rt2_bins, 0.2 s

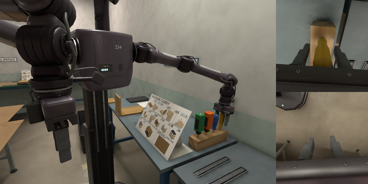R 444 -289 367, 0 0 -100, 100 0 0, 36. L 412 644 132, -2 -7 -100, 97 -24 0, 56. Base. Camera 746 -325 556, -76 60 -24, 62 78 0

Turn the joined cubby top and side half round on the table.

0 128 128 128 128 128 128 172 128 128 130 128 128 128 126 128 128 128
